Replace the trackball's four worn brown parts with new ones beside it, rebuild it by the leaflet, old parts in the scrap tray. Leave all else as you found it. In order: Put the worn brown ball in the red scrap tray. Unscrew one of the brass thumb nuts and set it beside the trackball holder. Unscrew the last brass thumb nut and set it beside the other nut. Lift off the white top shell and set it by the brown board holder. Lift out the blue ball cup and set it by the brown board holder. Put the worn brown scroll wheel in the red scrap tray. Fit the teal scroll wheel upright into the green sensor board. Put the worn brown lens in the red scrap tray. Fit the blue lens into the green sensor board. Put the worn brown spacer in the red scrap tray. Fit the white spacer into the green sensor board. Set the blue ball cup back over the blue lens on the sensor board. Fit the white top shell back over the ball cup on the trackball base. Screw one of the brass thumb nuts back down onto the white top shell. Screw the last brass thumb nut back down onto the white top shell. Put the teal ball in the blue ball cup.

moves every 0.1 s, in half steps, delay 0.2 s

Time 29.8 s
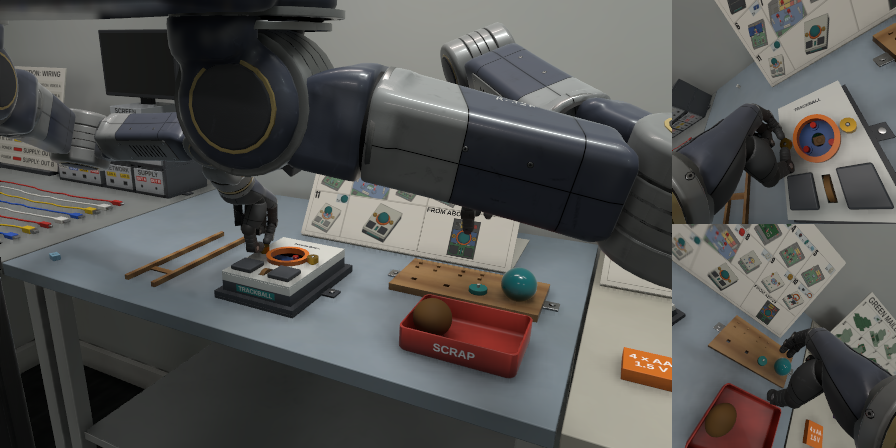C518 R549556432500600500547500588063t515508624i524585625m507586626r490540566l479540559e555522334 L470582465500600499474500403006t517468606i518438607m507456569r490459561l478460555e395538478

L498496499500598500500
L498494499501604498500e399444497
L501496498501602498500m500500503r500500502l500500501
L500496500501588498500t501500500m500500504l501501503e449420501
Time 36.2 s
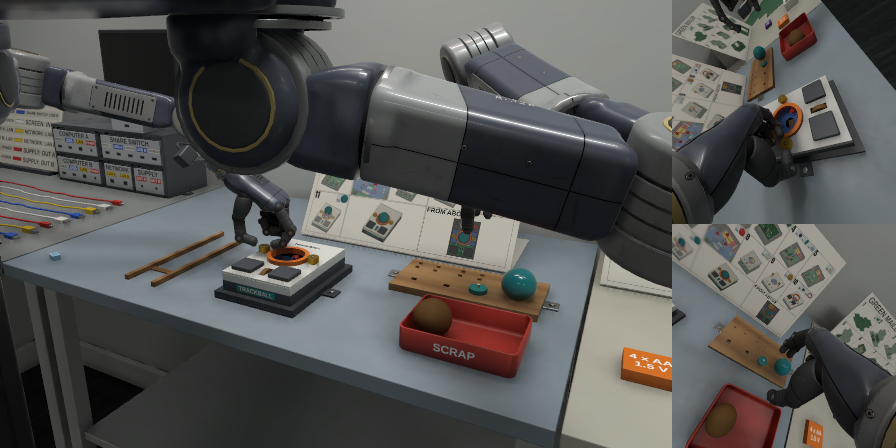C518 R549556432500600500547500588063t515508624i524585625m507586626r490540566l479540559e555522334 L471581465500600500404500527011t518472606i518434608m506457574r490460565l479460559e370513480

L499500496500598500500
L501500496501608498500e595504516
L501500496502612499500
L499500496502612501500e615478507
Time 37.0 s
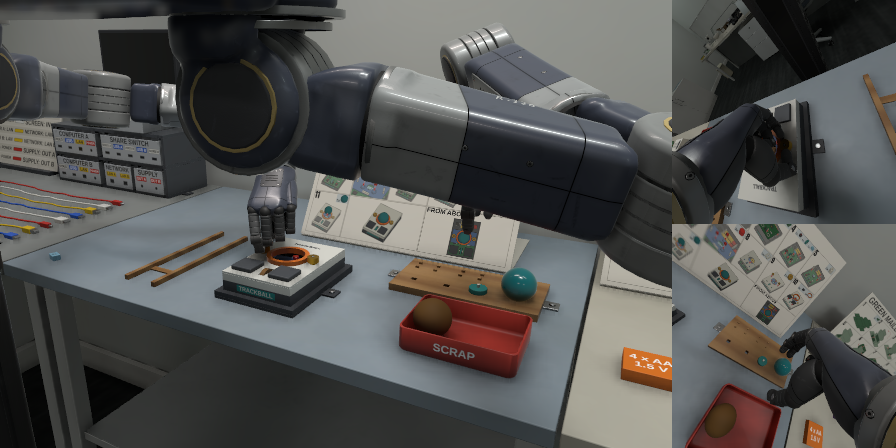C518 R549556432500600500547500588063t515508624i524585625m507586626r490540566l479540559e555522334 L471582464501600499529500596007t518469607i518438608m506457574r490460566l479460559e408521481

L496502499502560501500t500499498i500502498m500500499
L498502499502512501500t500497498i500504498m500500497r500500497l500500498
L498502501502464501500t499498499i500503499e484504506
L498502501502424501500t499497499i500503499m500500497l501500497
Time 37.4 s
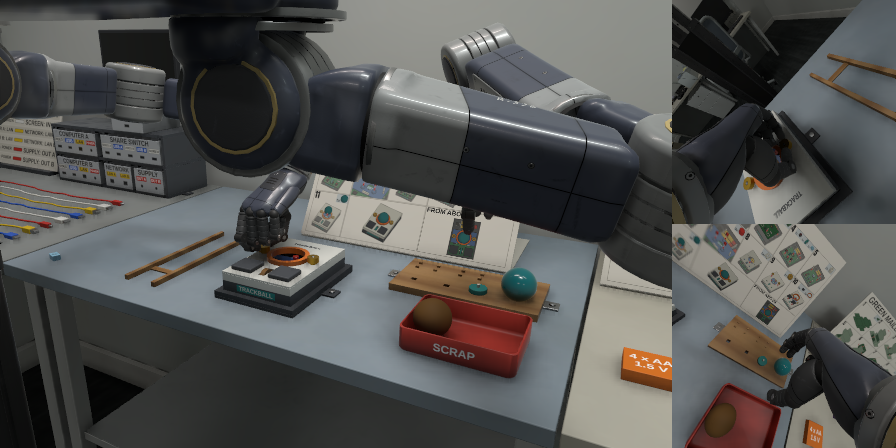C518 R549556432500600500547500588063t515508624i524585625m507586626r490540566l479540559e555522334 L471582464500600499568501573006t518469606i518439607m506457573r490460565l479460559e418519479

L498502501502400501500t500497499i500504499m500500497r500500497e422518516
L497502503500390500500t501496499m500500497l501499498
L497502503500388500500i501505498m500500497r500500497l500500498e391518507
L497502503500388500500
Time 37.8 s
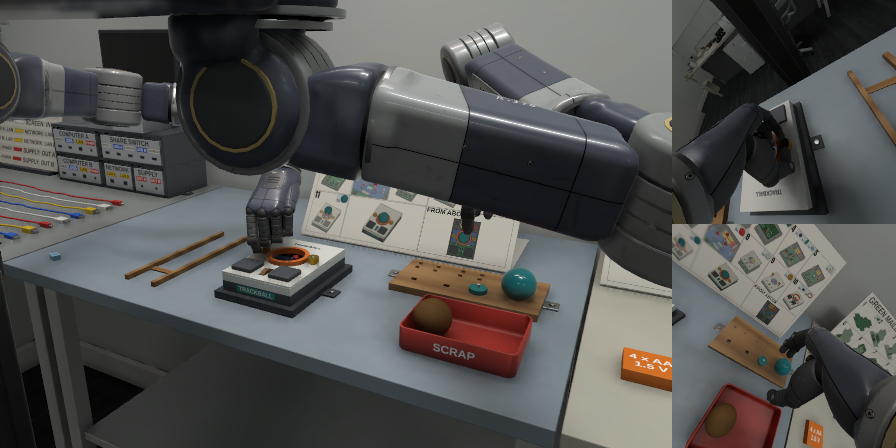C518 R549556432500600500547500588063t515508624i524585625m507586626r490540566l479540559e555522334 L471582464500600500505500600005t517468606i518439607m506457569r491460561l479460556e402522482

L497502503501388498500t501496498i501506498m500500497r500500497l500500498e388506491
L495502503501390498500
L495502503500394500500m500500497r499499498l500499498e414476487
L496502501500408500500e443450493
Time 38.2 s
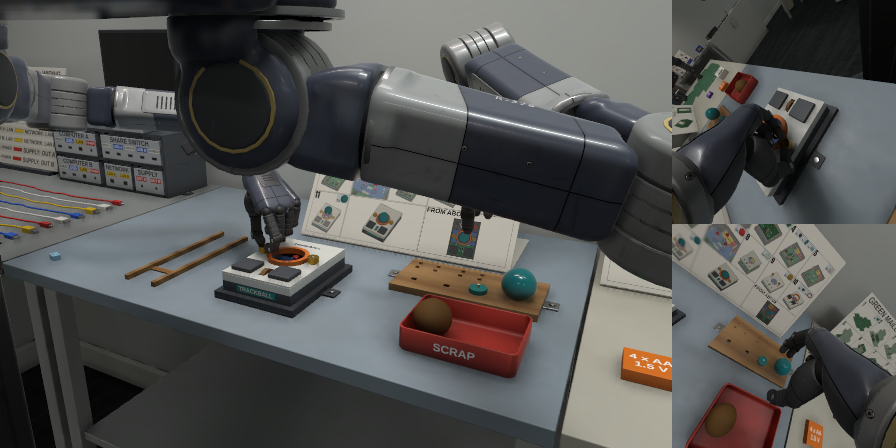C518 R549556432500600500547500588063t515508624i524585625m507586626r490540566l479540559e555522334 L471582465500600500430500571005t517468606i518439607m506457566r491460558l479460553e379523481

L496502501501424498500
L496502501501434498500t501496498m500499499r500499499l500499499
Re501500504 L496502501500436500500e488478498
L494504498500436500500e487526494
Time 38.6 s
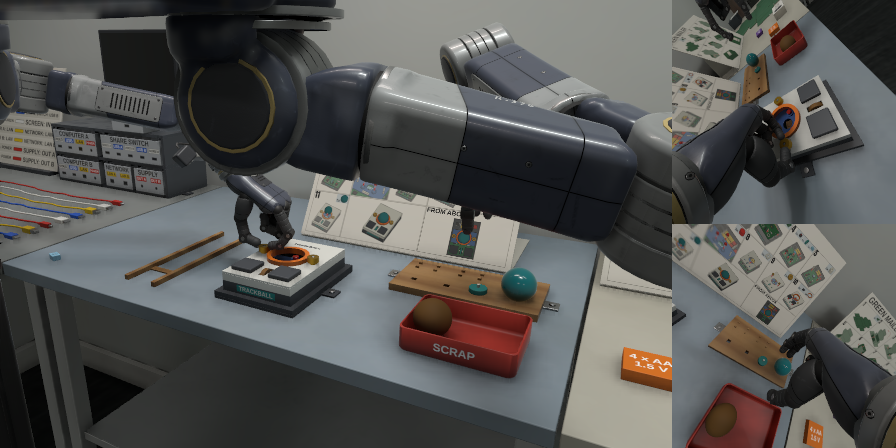C518 R549556432500600500547500588063t515508624i524585625m507586626r490540566l479540559e555522334 L471582465500600500402500519005t517468606i518439608m506456564r490459557l478459552e370513480

L494504498500434500500m500499499r500499499l500500499e490556493
L494504498500432500500
L496504499502420501500
L496502499502408501500
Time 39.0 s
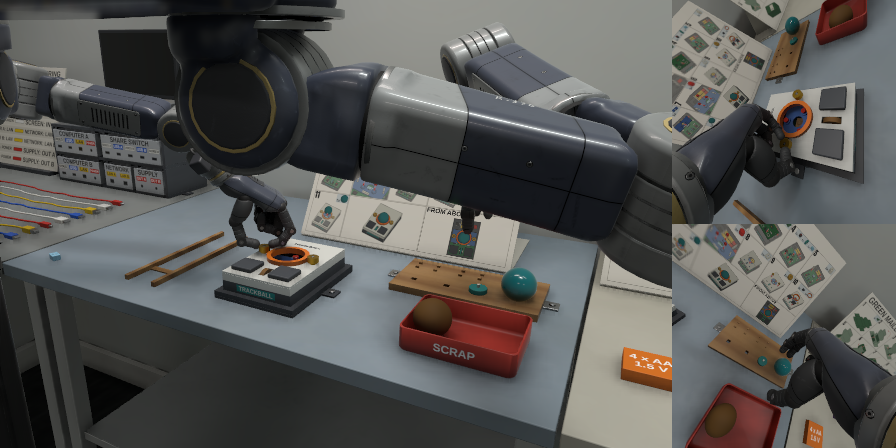C518 R549556432500600500547500588063t515508624i524585625m507586626r490540566l479540559e555522334 L470582465500600499403500477005t517468606i518439608m506455563r490458556l478458551e369518479

L496502499500398500500e584560504
L496502499500392500500r500499500
L496502499502406501500t500498499i500503499
L497502497502428501500t500501500i500499500r500501500e582532491
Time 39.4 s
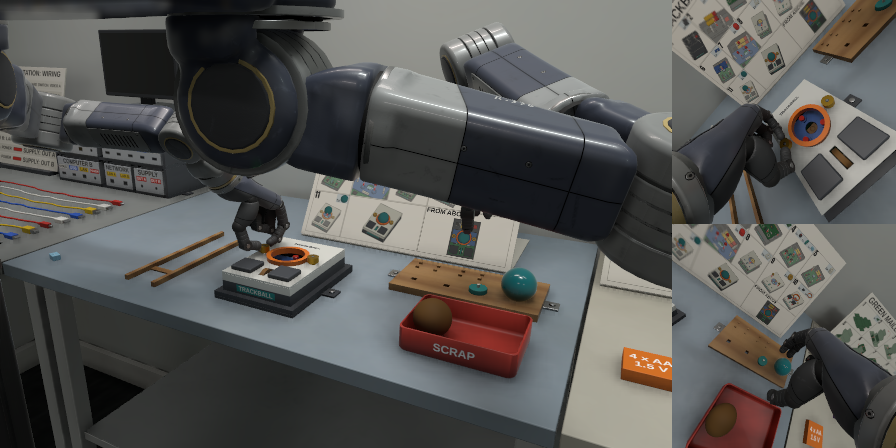C518 R549556432500600500547500588063t515508624i524585625m507586626r490540566l479540559e555522334 L470582465500600499440499420005t518468606i518439608m506455562r490458556l478458551e380531479

L498502499502472501500t500502500i500498500r500501500
L498500501502522501500t500504500i500497500
L498498501500564500500i500497500
L498496501500594500500e400452505
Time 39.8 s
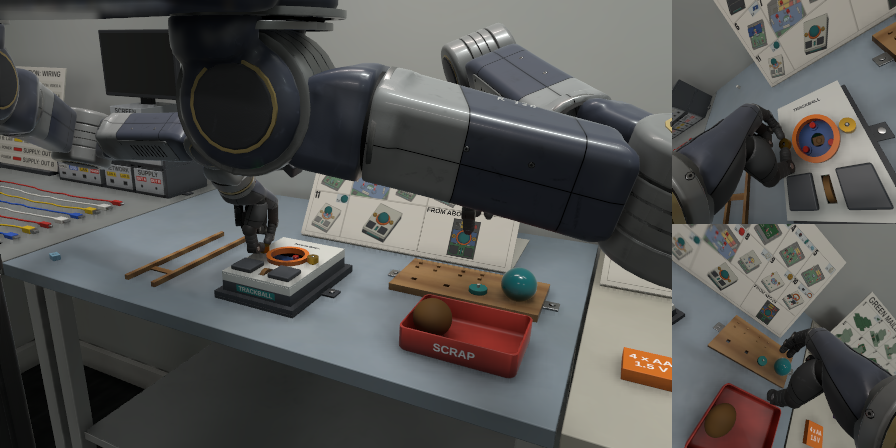C518 R549556432500600500547500588063t515508624i524585625m507586626r490540566l479540559e555522334 L470582465500600500473500404007t517469606i518438608m506455562r490458556l478458551e395538478

L500494500500604500500i499498500m500501503r500501502l500501502
L501494498501602498500m500502507r500501503l500501503e413436497
L501496498499594498500m500501508r500501507l501502506e442422499
L500496500499578498500m500501507r500501506l500500504e466422502
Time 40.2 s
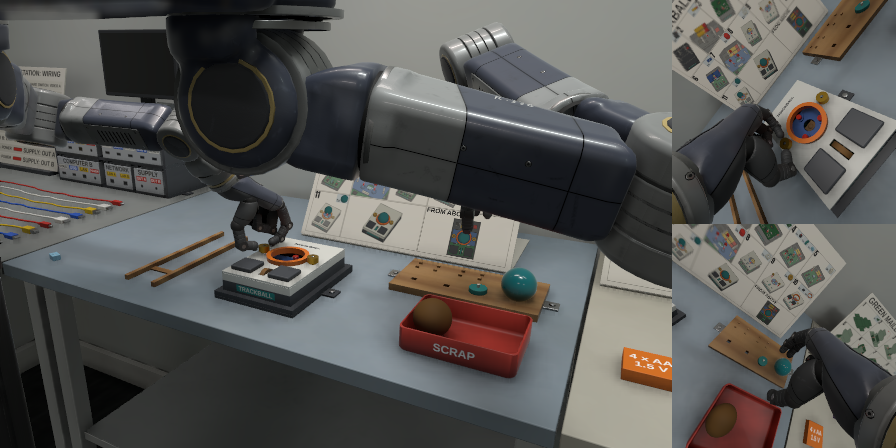C518 R549556432500600500547500588063t515508624i524585625m507586626r490540566l479540559e555522334 L470582465499600500414499450011t517472606i517435608m506456565r490459558l478459552e373526479

L502496501499566498500m500500505l501500502
L502498501499564498500r500500502l500500502
L502498501499564498500r500500502
L502498501501564498500m500500501e508518502
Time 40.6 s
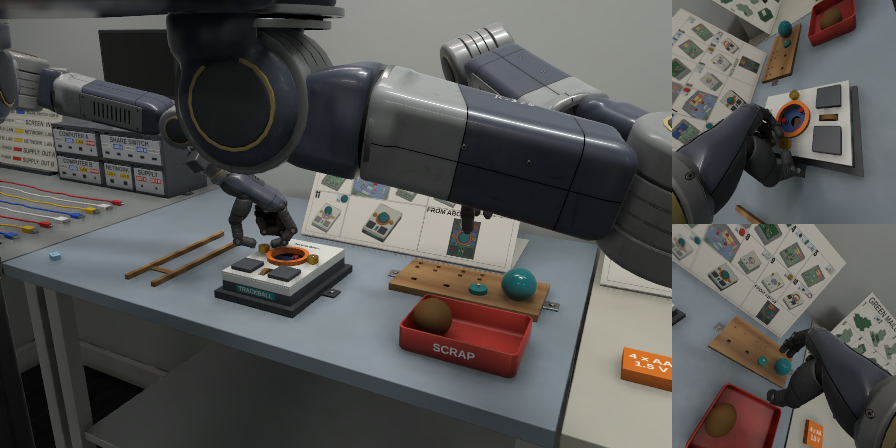C518 R549556432500600500547500588063t515508624i524585625m507586626r490540566l479540559e555522334 L470581465499600500400499502011t517472606i517434608m506457573r490460564l478460556e370513480

L501498498501566498500r500500502l500500502e520528504
L501498496501574498500
L501498496500588500500l501500501e552538509
L499500496500600500500l501501501
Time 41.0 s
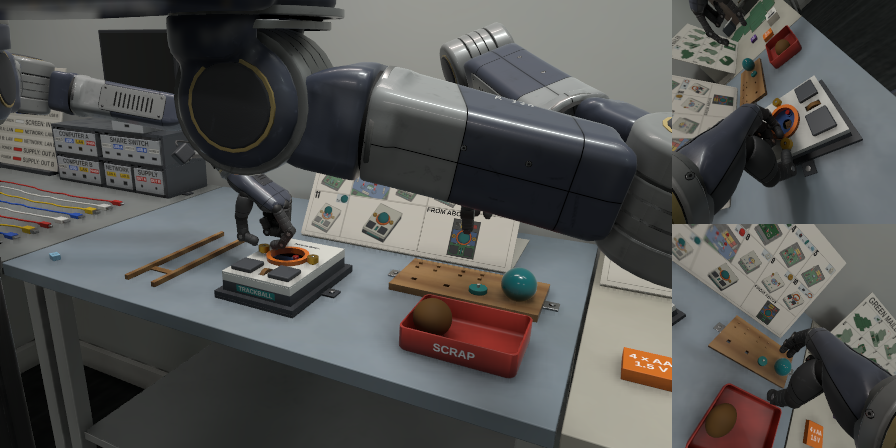C518 R549556432500600500547500588063t515508624i524585625m507586626r490540566l479540559e555522334 L471581465500600500410499543011t517472606i517434608m506457574r490460566l478460559e372516480

L499498496500608500500e597512512
L500500494500612500500
L499500496500612500500e616490502
L497502495502612501500
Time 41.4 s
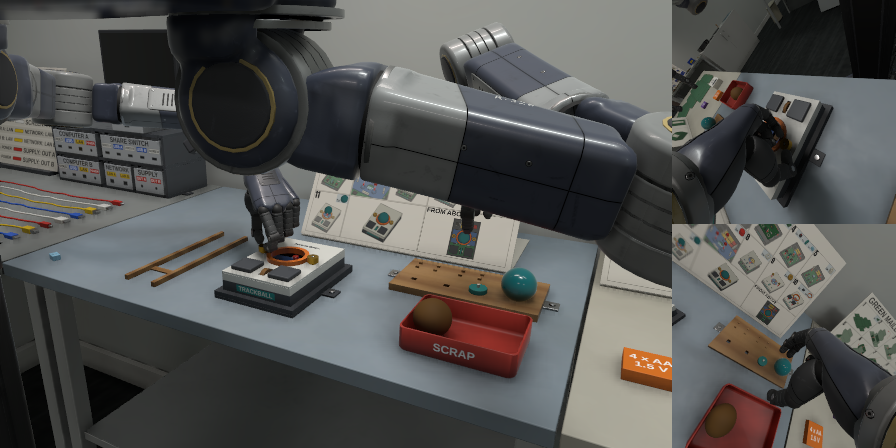C518 R549556432500600500547500588063t515508624i524585625m507586626r490540566l479540559e555522334 L471581465500600500464500593011t517472606i517434608m506457574r490460566l479461560e387522482

L497502497502612501500e608476487
L497502497502602501500t500495500i501505500
L496502499502580501500
L496502501502556501500
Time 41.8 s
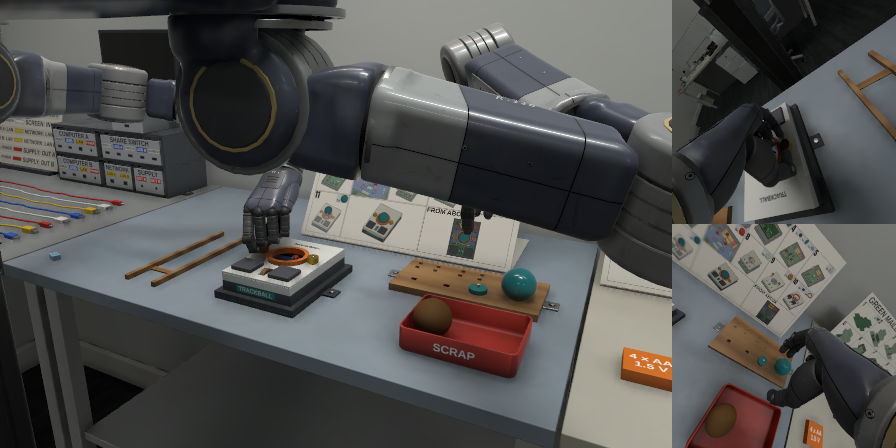C518 R549556432500600500547500588063t515508624i524585625m507586626r490540566l479540559e555522334 L471582464501600499545501590011t517472606i517434608m506457574r490460566l479461560e410519481

L496502499502528501500t500502500i500505500
Lt500501500i500502499r500500499l500500499
Lt500498499i500503498m500500498r500500497l500500498
Lm500500497l501500497
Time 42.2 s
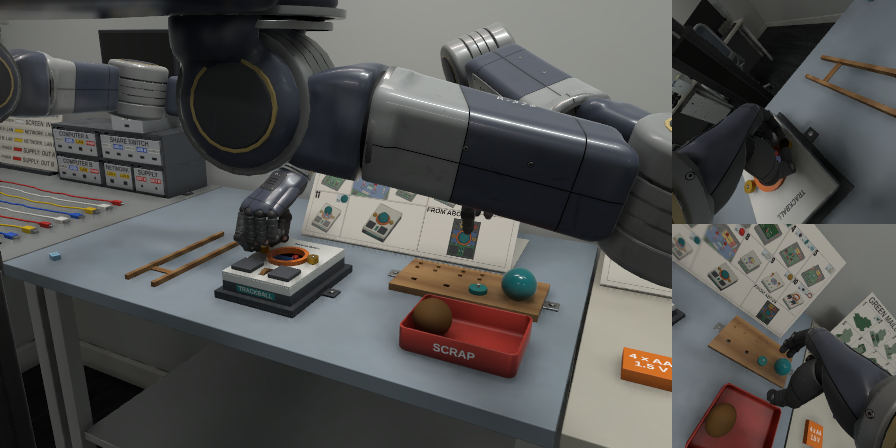C518 R549556432500600500547500588063t515508624i524585625m507586626r490540566l479540559e555522334 L471582464500600500572500569006t517470606i518440608m506457574r490460566l479461560e419518478

Li500502499m500500497r500500497
L498500499500498500500t500497499i500503499m500500497r500500497l501500497
L498500499500480500500i501504499m500500497e491498503
L498500499500458500500m500500497r500500497l500500498
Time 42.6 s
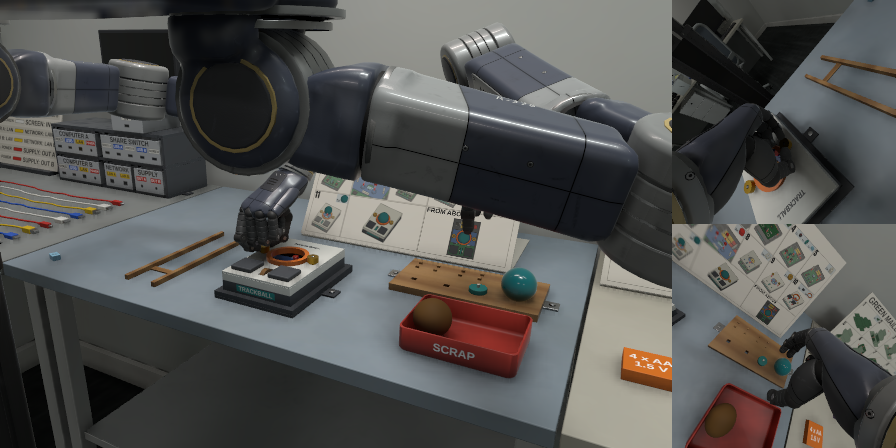C518 R549556432500600500547500588063t515508624i524585625m507586626r490540566l479540559e555522334 L471582464500600500572500569005t517468606i518439607m506457571r491460563l479461557e419518478

L498500501500428500500t500496498i501505498m500500497r500500497l500500498e448512514
L498500501500404500500i501506498m500500497l500500498
L497500503500392500500t501495497i501507497m500500497r499499498l500499498e402520514
L497500503501388498500r499499498
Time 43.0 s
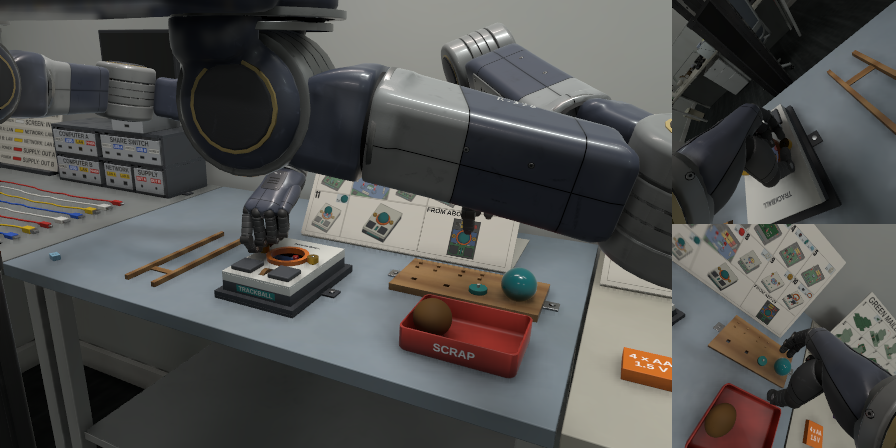C518 R549556432500600500547500588063t515508624i524585625m507586626r490540566l479540559e555522334 L471582464500600500539500592005t517468606i518439608m506457567r491460559l479461554e413519480

L497500503501388498500m500499498l500499499e387512501
L497500503500388500500t501495498r500499498l500499499
L495500503500390500500e401494489
L495500503501392498500m500499499r500499499l500499499e410472487
